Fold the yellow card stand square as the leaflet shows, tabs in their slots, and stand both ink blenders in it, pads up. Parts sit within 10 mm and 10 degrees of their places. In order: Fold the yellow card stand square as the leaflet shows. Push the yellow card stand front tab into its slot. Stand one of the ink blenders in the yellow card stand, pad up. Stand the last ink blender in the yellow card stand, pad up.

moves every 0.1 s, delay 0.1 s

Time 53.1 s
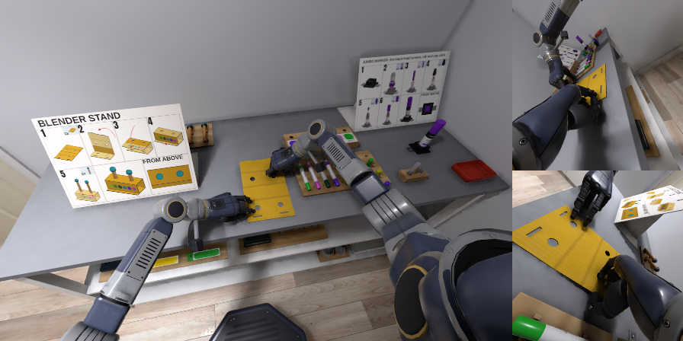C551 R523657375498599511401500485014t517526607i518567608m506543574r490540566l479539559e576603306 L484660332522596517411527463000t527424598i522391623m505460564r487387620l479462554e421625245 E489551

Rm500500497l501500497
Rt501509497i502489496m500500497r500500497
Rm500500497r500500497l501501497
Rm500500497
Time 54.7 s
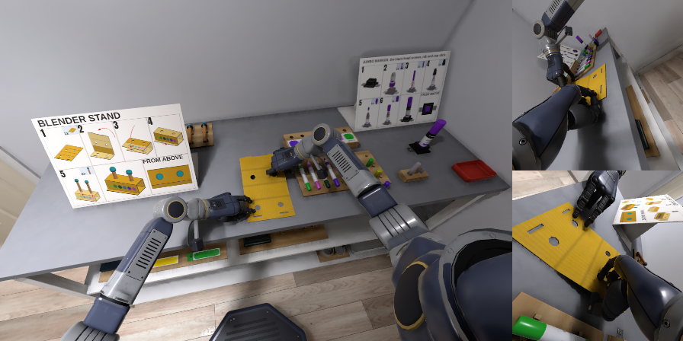C551 R523653374496596528401500485015t517525607i518566608m506545562r490543556l478541551e580608299 L484660332522596517411527463000t527424598i522391623m505460564r487387620l479462554e421625245 E489551

R502485490522500503500m500500501
R501485489523500504500
R501486488523500504500e493522454
R501487486523499504500
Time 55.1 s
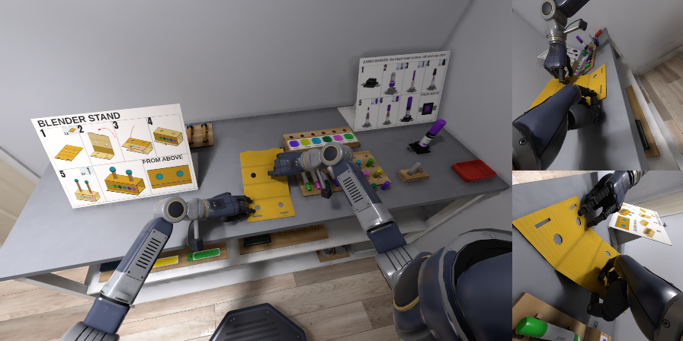C551 R523646371491580559401500485016t517525607i518566609m506545563r490543556l478541551e581619281 L484660332522596517411527463000t527424598i522391623m505460564r487387620l479462554e421625245 E489551

R502488485523499503500t500506497i501493497
R502490484523500503500t500504497i500495497
R502492483522500503500t500505497i501494497
R501493484520500503500t500506497i501493497
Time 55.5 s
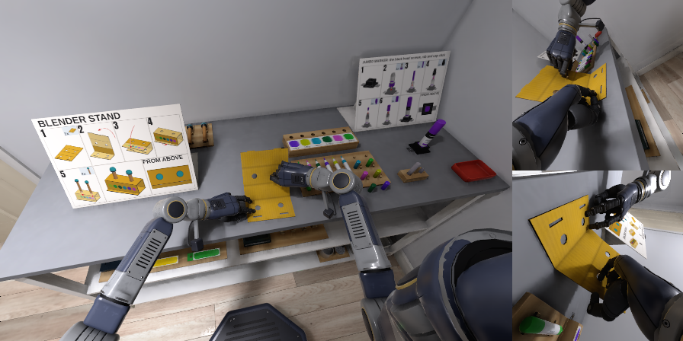C551 R524640366487553584401500485016t517525607i517566609m506545563r490543556l478541551e568628259 L484660332522596517411527463000t527424598i522391623m505460564r487387620l479462554e421625245 E489551

R500495489515500502500t500507497i501492496m500500499
Rt500508497i501491496
R500500499501499500500t501509496i502490495
R500501499
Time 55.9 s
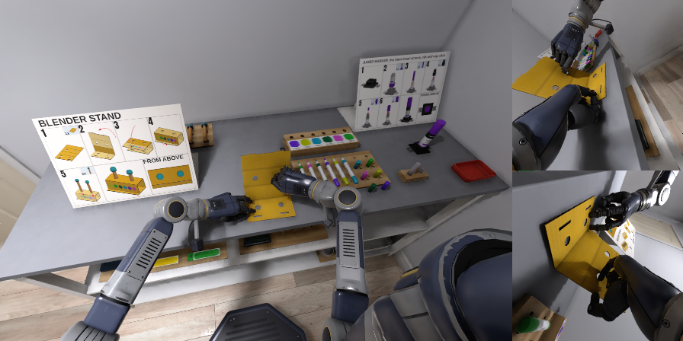C551 R525638363486537592401501485015t517525607i517566609m506545563r490543556l478541551e546630249 L484660332522596517411527463000t527424598i522391623m505460564r487387620l479462554e422625246 E489551

hold
Ri501490495
R499500499
R499500498t500505498i500495498
R500499496t501500500i501500500
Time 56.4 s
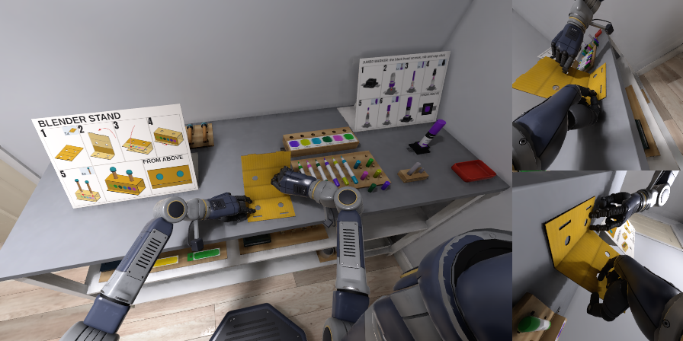C551 R525638363486537592401501485015t517525607i518566609m506545562r490543556l478541551e546630249 L484660332522596517411527463000t527424598i522391623m505460564r487387620l479462554e421625246 E489551

R500497495499500501500t500498500i500502500
R499496494499501502500t500497500i500503500
R495494500495506503500t499493501i499508500m500499503r500499502l500499501
R489491512490513507500t498489505i498515505m500499506r500498505l500499504
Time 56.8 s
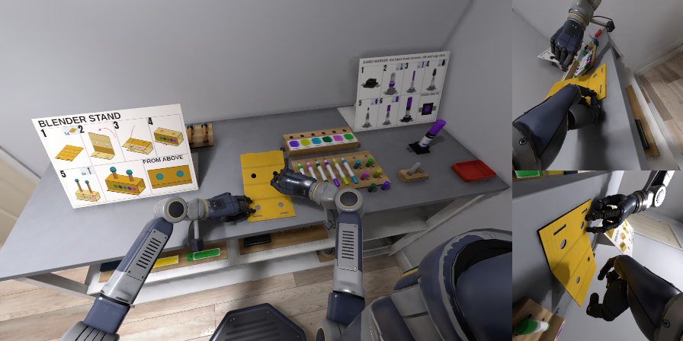C551 R524636361487538591401498487019t518523607i518568609m506545562r490543556l478541551e542630248 L484660332522596517411527463000t527424598i521391623m505460564r487387620l479462554e421625246 E489551

R485489519487517509500t498485512i498520515r500499504l500499503
R485489519487517509500t498478516i498525516m500500506r500497504l501499506
R486489518488516509500t500479511m500500506r500498504l501499504e545497527
R485488518489516510500t502485505l501499504e528495534
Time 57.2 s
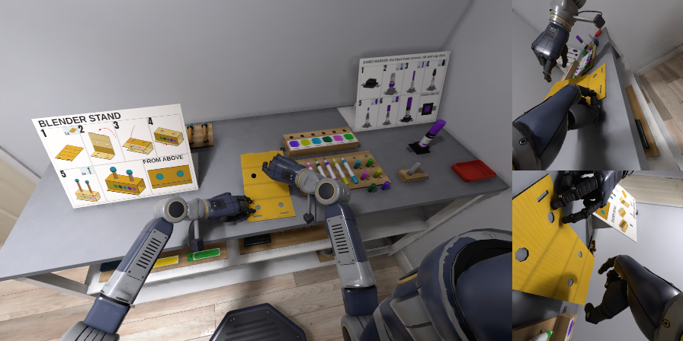C551 R519633368502555584402486512052t516503623i515596625m506544570r490540561l478540556e557630252 L484660333521596517411527463000t527424598i521391623m505460564r487387620l479462554e421625246 E489551

R483487520489516510500t499494500i500503499m500499503e518494539
R484487521489517510500t499498500r500500502e511491544
R484486522487518510500m500500501l500500501e504488548
R482484525485521512500i500501500
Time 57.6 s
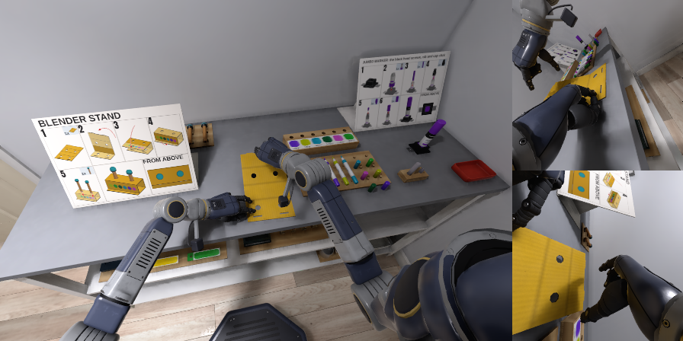C551 R512628376513570570411477539064t515493624i515601625m506543574r490540565l479539559e567627269 L484660332522596517411527463000t527424598i521391623m505460564r487387620l479462554e421625246 E489551

R479486528484523513500r500501501
R478493528483523514500
R477499527483524514500
R477503527483524513500
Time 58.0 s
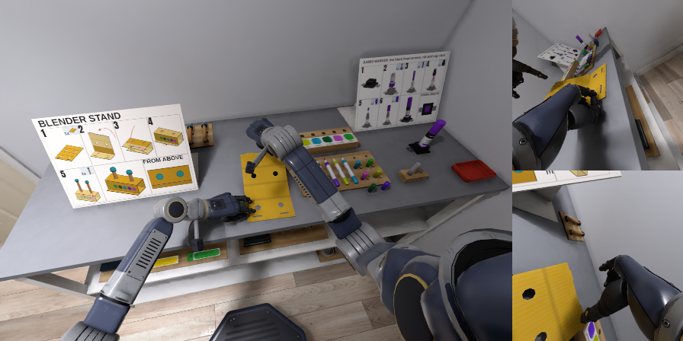C551 R503624387517588544435476573066t515492624i515602625m506544574r490540566l479539560e562619293 L484660332522596517411527463000t527424598i522391623m505460564r487387620l479462554e422625245 E489551

R478505527483523513500
R478506527483523514500
R479509526484522513500
R482514525485519511500
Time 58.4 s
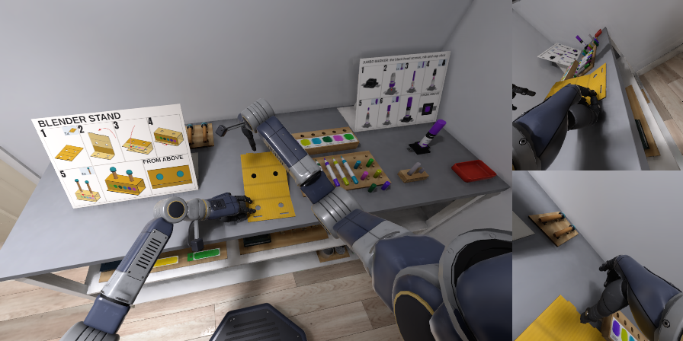C551 R492627398508599514469489595066t515492624i515601625m506544574r490540566l479539560e547606309 L484660332522596517411527463000t527424598i522391623m505460564r487387620l479462554e422625245 E489551

R487519521489514508500
R494522514496507504500
R500520508
R502511503
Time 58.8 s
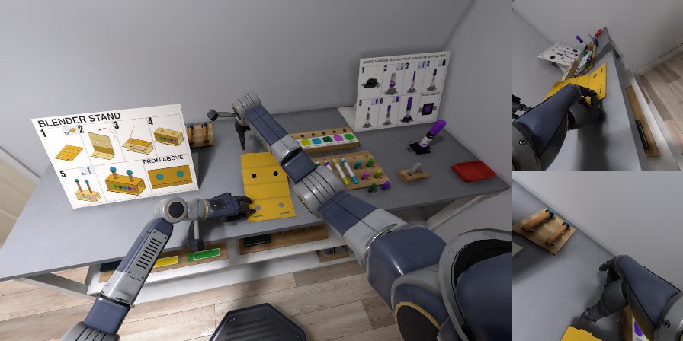C551 R487635405500600500487500599066t515492624i515601625m506544574r490540566l479539560e537596316 L484660332522596517411527463000t527424598i522391623m505460564r487387620l479462554e422625245 E489551

hold
hold
hold
hold
R502506498499500501500
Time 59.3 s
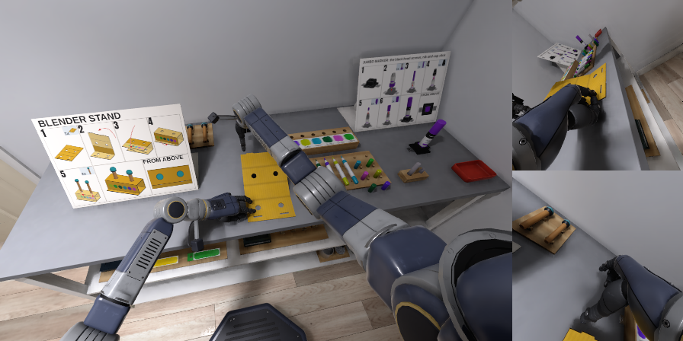C551 R487637406500600501486499599066t515492624i515601625m506544574r490540566l479539560e536596316 L484660332522596517411527463000t527424598i522391623m505460564r487387620l479462554e422625245 E489551

R502512496
R502514494
R502512493
R502505492
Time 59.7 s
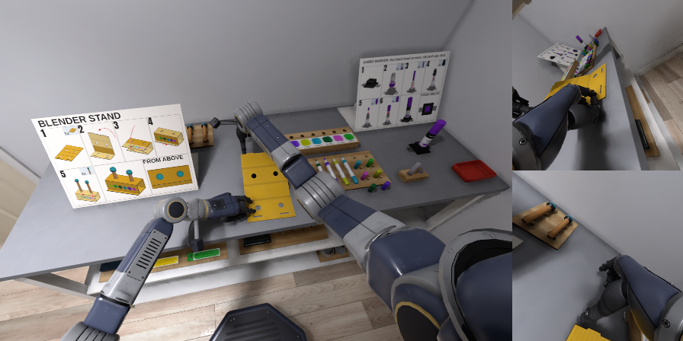C551 R487642404499600500487500599066t515492624i515601625m506544574r490540566l479539560e537598314 L484660332522596517411527463000t527424598i522391623m505460564r487387620l479462554e422625245 E489551

R502497491
R502490490
R502484489
R503478485e508504499
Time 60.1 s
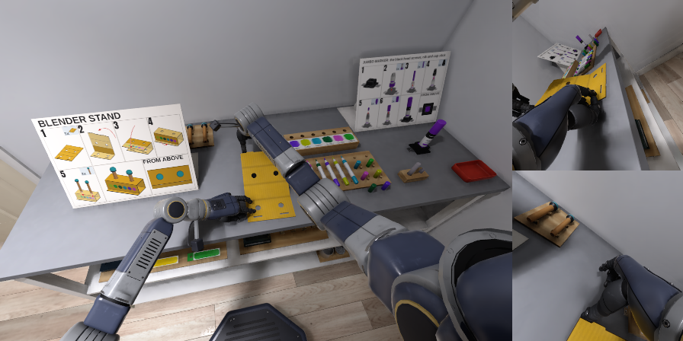C551 R488639400499600500487500599065t515493624i515601625m506544574r490540566l479539560e539602312 L484660332522596517411527463000t527424598i522391623m505460564r487387620l479462554e422625245 E489551

R504474480e509505498
R504474476e507506496
R504476474
R504479472t499499500
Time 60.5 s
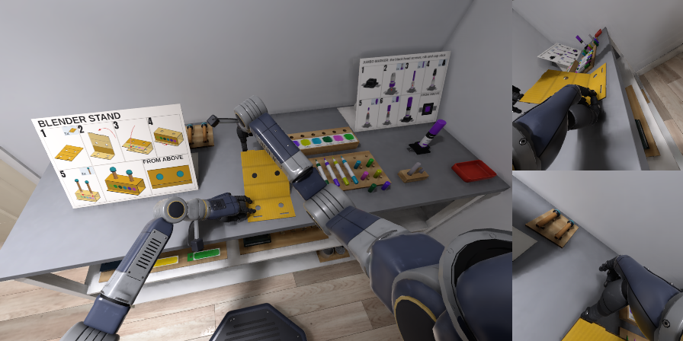C551 R489628390499600500487499599065t515493624i515601625m506544574r490540566l479539560e543605310 L484660332522596517411527463000t527424598i522391623m505460564r487387620l479462554e422625245 E489551

R505481470t499498500
R505484469
R504487468
R505490466
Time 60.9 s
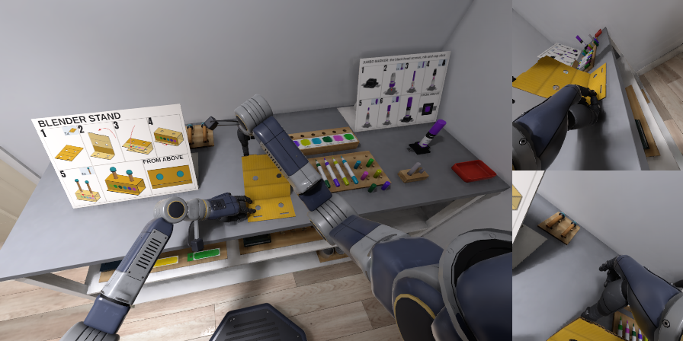C551 R491620377499600501487499599065t515493624i515601625m506544574r490540566l479539560e545609306 L484660332522596517411527463000t527424598i522391623m505460564r487387620l479462554e422625245 E489551

R505493465
R505495465
R504497465t500497499
R504501465500500500500e506511486
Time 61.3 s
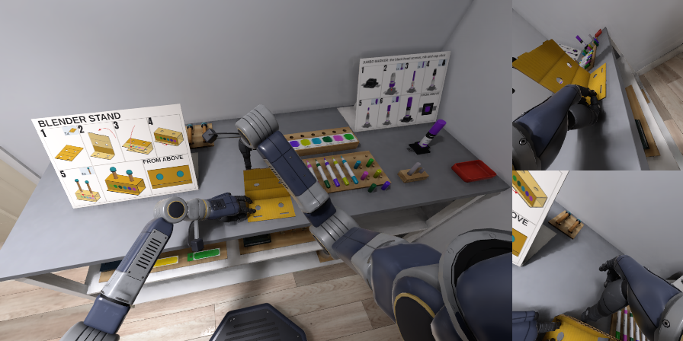C551 R493617362499600501487499599064t514493624i515601625m506544574r490540566l479539560e547614301 L484660332522596517411527463000t527424598i522391623m505460564r487387620l479462554e422625245 E489551

R503504465502500500500t501497499
R503508467504500500500
R503513469504500500500t501497500
R504518472505500500500
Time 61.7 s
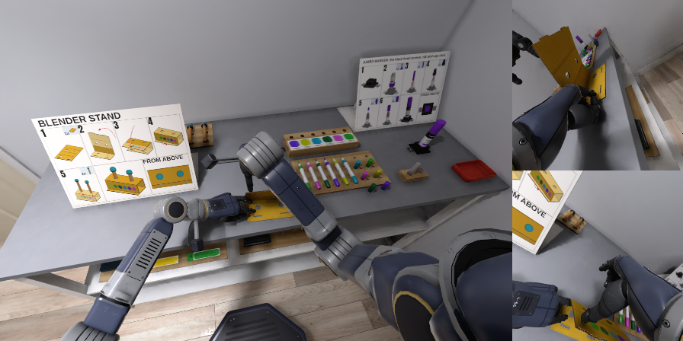C551 R495620347499600505487494599064t514493624i515601625m506544574r490540566l479539560e549621292 L484660332522596517411527463000t527424598i521390623m505460564r488388620l479462554e422625245 E489551

R504520475506500501500 Lr497499499
R503521479507500501500t501496499 Lr495498498
R502522483508500501500 Lr494497497
R502522487508500501500t501496499 Lr494494496
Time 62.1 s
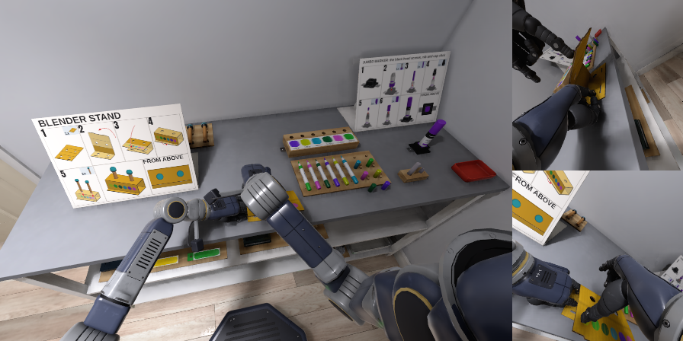C551 R496628337497599515487485598065t515493624i515601625m506544574r490540566l479539560e553628273 L484660332522596517411527463000t527424598i521389622m505460564r486390621l479462554e422625245 E489551

R502521490508500501500 Lr496491496
R501519494507500501500 Lr499489496
R500518497506500500500 Lr503491497
R500517500504500500500t501500500 Lr506493497
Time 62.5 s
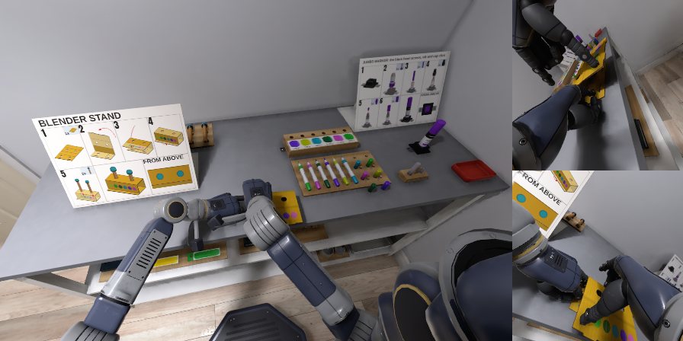C551 R496636334496597526487474596068t515490624i515601625m506544574r490540566l479539560e554630251 L484660332522596517411527462000t527424598i521388622m505460564r484386619l479462554e422625246 E489551

R501515502 Lr507496498
R501512503t501502500 Lr507500500
R501508503501500500500t500503501 Lr504503501
R501504502t500504501 Lr501507502
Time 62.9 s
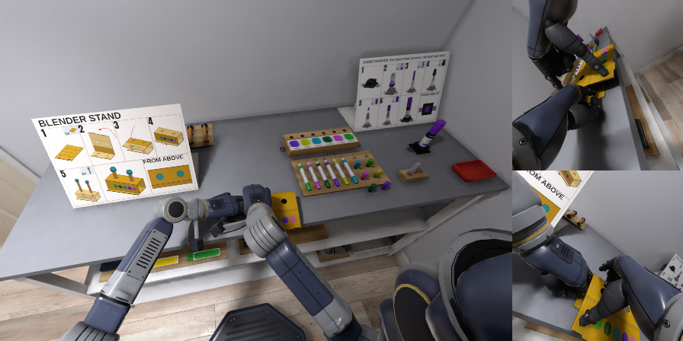C551 R496642334496596528487472595070t516488623i515601625m506544574r490540566l479539560e554630244 L484660333522596517411527462000t527424598i522387621m505460564r491384619l479462554e422625246 E489551

Rt500506502 Lr496507502
R501502501t500507502 Lr493506502
Rt500507502 Lr495500500
Rt500508502 Lr497496499
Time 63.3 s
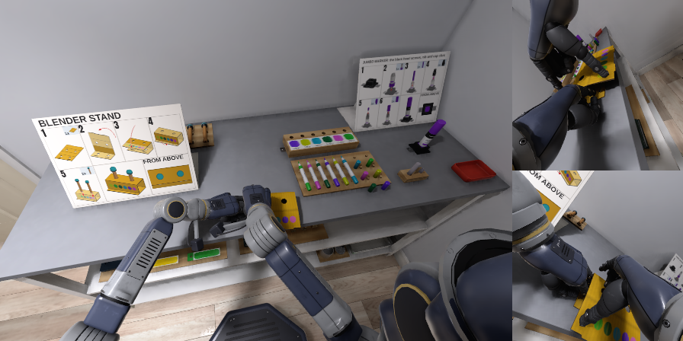C551 R496642334496596528487472595069t515488623i515601625m506544574r490540566l479539560e554630244 L484660333522596517411527462000t527424598i522388621m505460564r487391621l479462554e422625246 E489551

R501502501t500508502 Lr499493498
R501504502t499509502 Lr500492497
R501506503 Lr502492497
R501506504t500509502 Lr503495497
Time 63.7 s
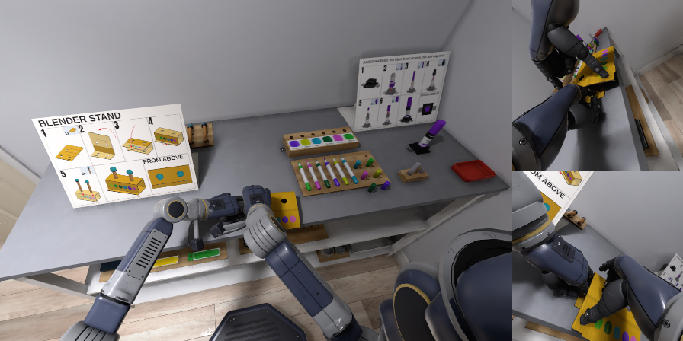C551 R496643334496596528487472595067t515490624i515601625m506544574r490540566l479539560e554630244 L484660333522596517411527462000t527424598i521387621m505460564r486385619l479462554e422625246 E489551

R501506504 Lr503500500
R501506505 L501507499r502506502
R501506505t501509502 Lr501509503
R501506505500501500500 Lr499509503
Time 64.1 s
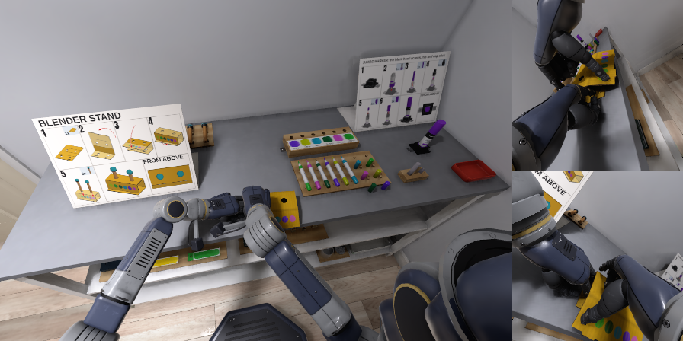C551 R496645335496596527487472595067t514491624i515601625m506544574r490540566l479539560e554630244 L484660333522596517411527462000t527424598i522387621m505460564r489385619l479462554e422625246 E489551

R501506505t501508502 Lr498502501
R501506506500500500500 Lr498498500
R502505506t501507502 Lr497495499
R502504505500500501500
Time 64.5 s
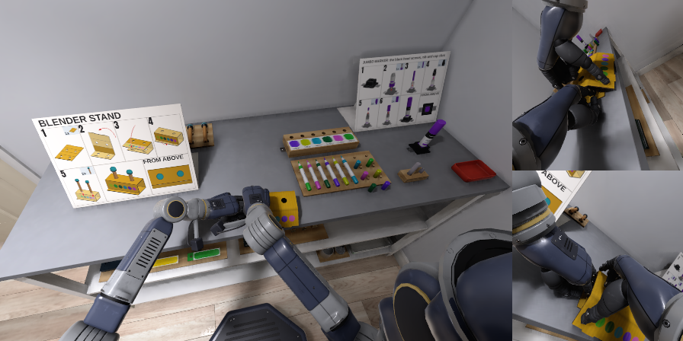C551 R496647336496597526487474596066t514491624i515601625m506544574r490540566l479539560e554630245 L484660333522596517411527462000t527424598i522387621m505460564r487389620l479462554e422625246 E489551

Rt501506501 Lr500499499
Lr501501500
R501501502
Rt501506502
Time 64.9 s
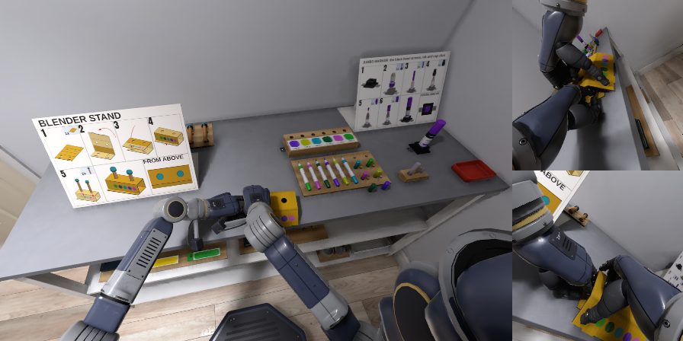C551 R496647337496597525487475596067t515491624i515601625m506544574r490540566l479539560e554630245 L484660333522596517411527462000t527424598i522387621m505460564r486387620l479462554e422625246 E489551

Rt503513501
Rt503511501
hold
hold
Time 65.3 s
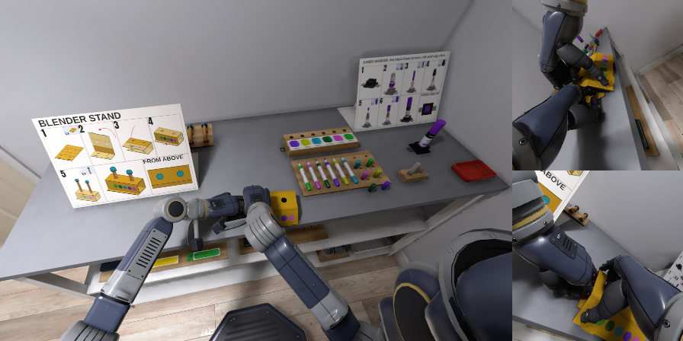C551 R496647337496597525487475596064t515493624i515601625m506544574r490540566l479539560e554630245 L483660333522596517411527462000t527424598i522387621m505460564r486387620l479462554e421625246 E489551

hold
hold
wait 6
Rt503518499
Rt504521499
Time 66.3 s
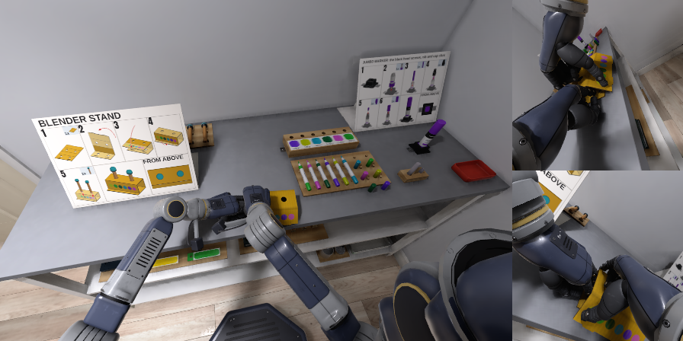C551 R496647337496597525487474596062t516496624i515602625m506544574r490540566l479539560e554630245 L483660333522596517411527462000t527424598i522388621m505460564r486387620l479462554e421625246 E489551

Rt504524499
Rt504520499
Rt503516500
Rt503511501
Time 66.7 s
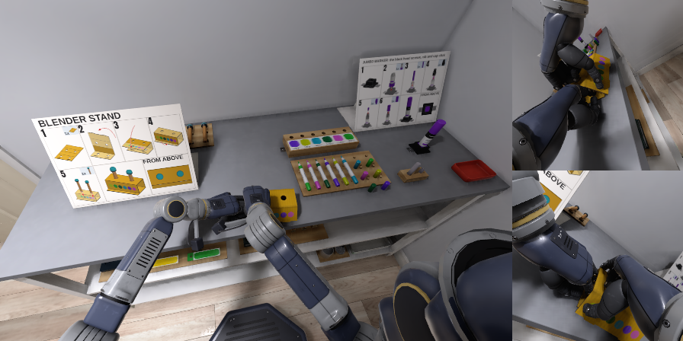C551 R496648337496597525487474596053t517507624i515605624m506544574r490540566l479539560e553630245 L484660333522596517411527462000t527424598i522388622m505460564r486387620l479462554e421625246 E489551

hold
Rt503511501
hold
hold
R500498502499500500500 L500510498499501503500
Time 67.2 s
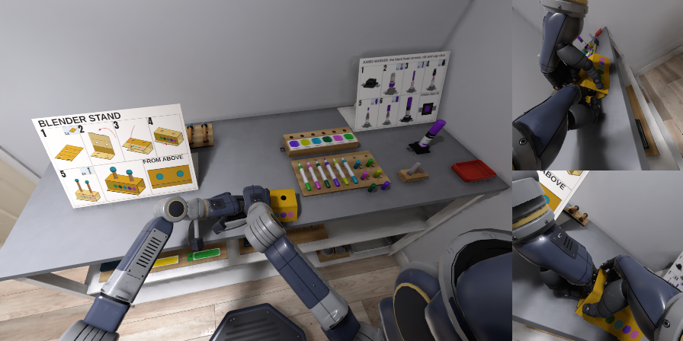C551 R496648337496597525487474596053t517506625i515605624m506544574r490540566l479539560e553630245 L484660333522596517411526462000t527424598i522388622m505460564r486387620l479462554e421625246 E489551

R501497502496500499500 L500511498500501501500
R501497502495500500500 L500511498501500500500
R501496501496500500500 L499512499501500500500
L499512499500500500500
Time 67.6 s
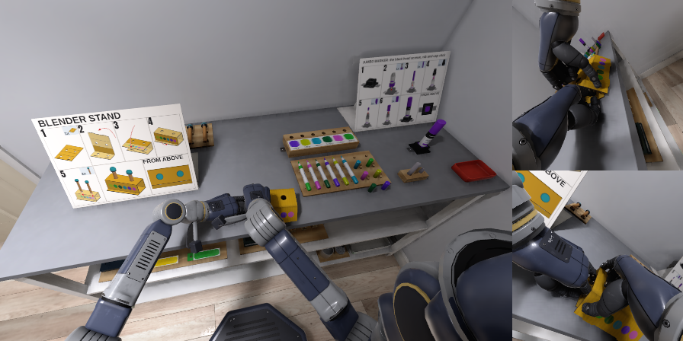C551 R496647337496598519487481597052t519507625i515605624m506544574r490540566l479539560e554630249 L484661333527594519413532463000t527424598i521388622m505460564r486387620l479462554e423626244 E489551

R501499500t498493499 L499511499500500501500
Rt497490498
Rt496491498
Rt496496499
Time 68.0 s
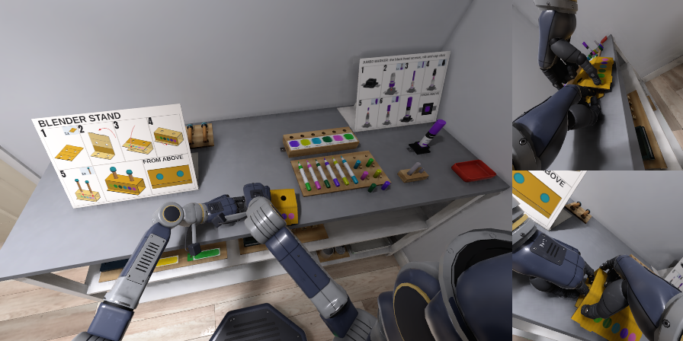C551 R496646337496598518487481597057t518501624i515603625m506544574r490540566l479539560e554630251 L484662333531593521414536464000t527424598i521388622m505460564r486387620l479462554e425627242 E489551

Rt496499500
Rt496501500
hold
R501501499502500500500
R501502498503500500500
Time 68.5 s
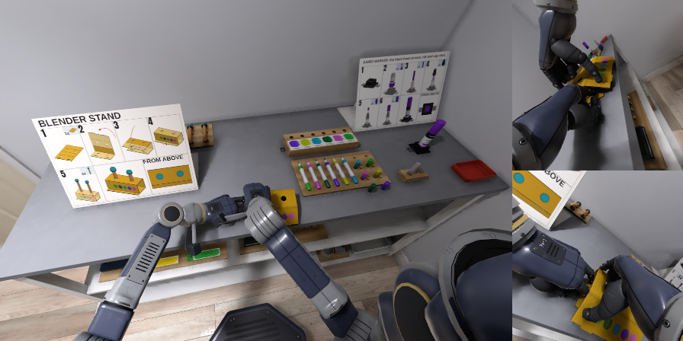C551 R496646337496598519487481597059t515499624i515602625m506544574r490540566l479539560e554630251 L484662333531593521414536464000t527424598i521388622m505460564r486387620l479462554e425627242 E489551

R500503498503500500500
R500503498504500500500
R500503499503500501500
R501502499502500501500
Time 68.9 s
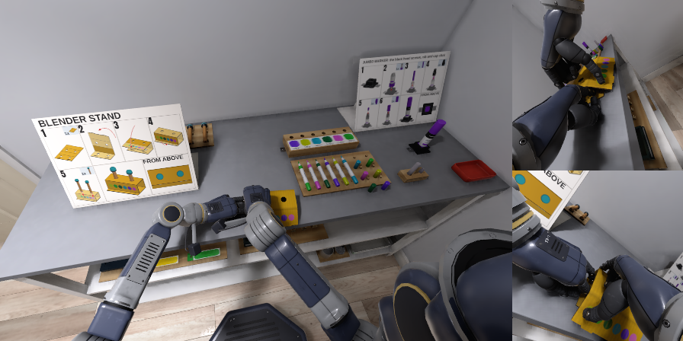C551 R496647336496597524487476596059t514500624i515603625m506544574r490540566l479539560e554630246 L484662333531593521414536464000t527424598i521388622m505460564r486387620l479462554e425627242 E489551

R501502500
R500501500501500500500
hold
hold
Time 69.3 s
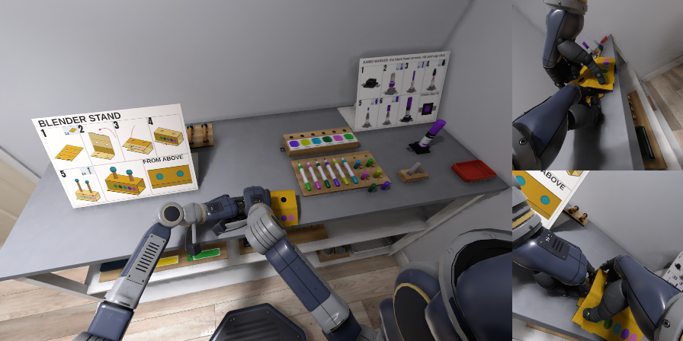C551 R496647336496597526487474596059t514500624i515603625m506544574r490540566l479539560e553630244 L484662333531593521414536464000t527424598i521388622m505460564r486387620l479462554e425627242 E489551

Rt502510501
Rt503519501
Rt503518501
Rt502513500i500497501
R500501501t501509500i500494502
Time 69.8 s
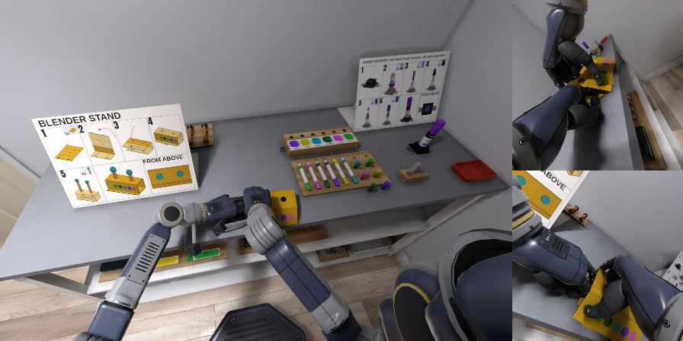C551 R496647336496597525487474596054t515506625i515605624m506544574r490540566l479539560e553630244 L484662333531593521414536464000t527424598i521388622m505460564r486387620l479462554e425627242 E489551

Rt501507500i500493502
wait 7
Rt502511500
Rt503512500
hold
Rt502512500
Rt502511500
hold
hold
hold
hold
L499508499497500506500
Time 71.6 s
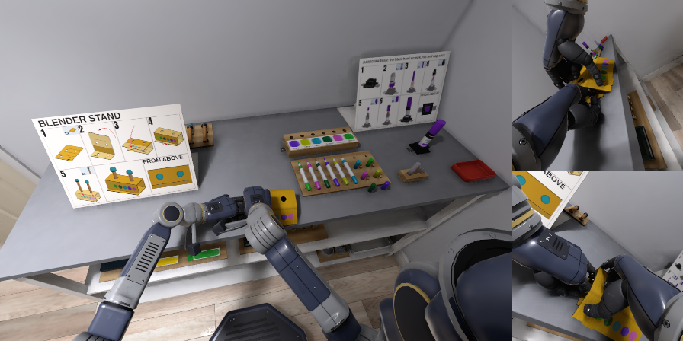C551 R496647336496597525487475596053t515506624i515605624m506544574r490540566l479539560e553630244 L484662333531593521414536464000t527424598i521388622m505460564r486387620l479462554e425627242 E489551

L499506499497500508500
L500505499497501510500
L500505499496501510500
L501505499496500510500
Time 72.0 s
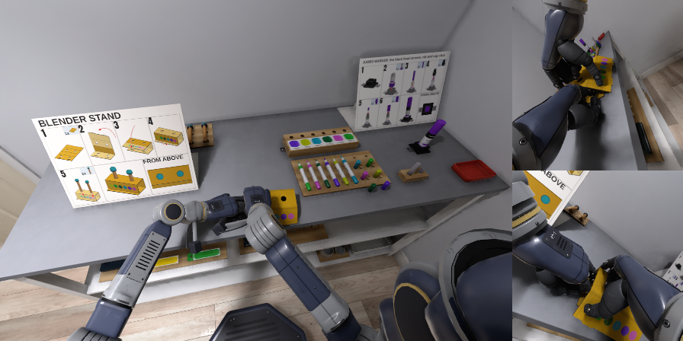C551 R496647336496597525487475596052t515507624i515605624m506544574r490540566l479539560e554630244 L484661333526595519412531463000t527424598i521388621m505460564r487387620l479462554e423626244 E489551

L501505499496500510500
L502505498496500510500
L502504499496500510500
L502505499496500509500
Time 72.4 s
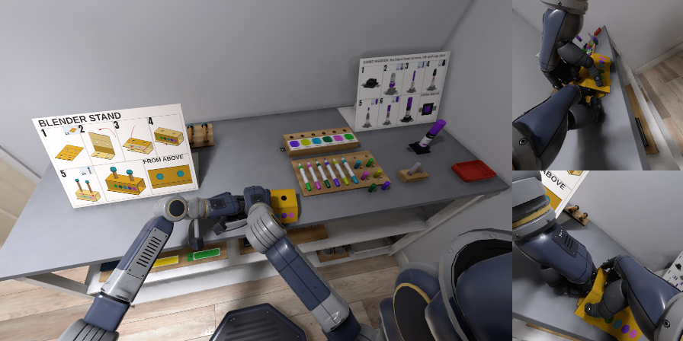C551 R496647336496597525487475596051t514509624i515605624m506544574r490540566l479539560e554630244 L483660333520597516411524462000t527424598i522387621m505460564r487387620l479462554e421625247 E489551

hold
hold
L502507498
Rt505515500
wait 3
Ri500491503
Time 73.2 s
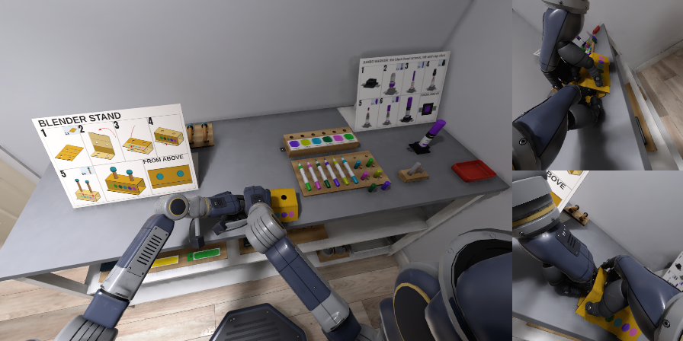C551 R496647336496597525487475596049t514511625i515607623m506544574r490540566l479539560e554630244 L483660333518597515410523462000t527424598i522387621m505460564r487387620l479462554e420624248 E489551

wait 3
R500501499 L502509498499500504500
R500501498500500500500 L502511498500500501500
R500501498499500500500 L501513498501500499500e502502494
R499501497 L500513498501500498500
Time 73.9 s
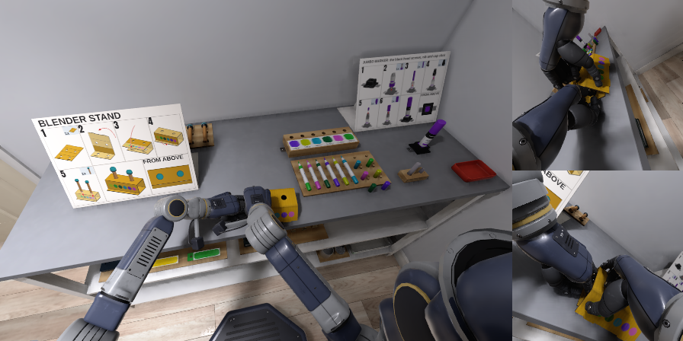C551 R496647336496597525487475596049t514512625i515607623m506544574r490540566l479539560e554630244 L484660333522596516411526462000t527424598i522388622m505460564r487387620l479462554e421625246 E489551

R499501497 L499513498501500499500
R499501497499500500500 L499512499501500500500
R499501497
R499501497
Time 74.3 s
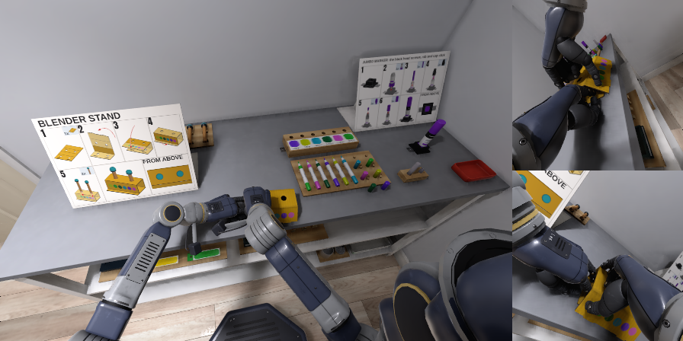C551 R496647335497597523487477596048t515512625i515607623m506544574r490540566l479539560e553630245 L484662333530593521414536464000t527424598i521388622m505460564r487387620l479462554e424627242 E489551

hold
hold
hold
R499502498501500501500
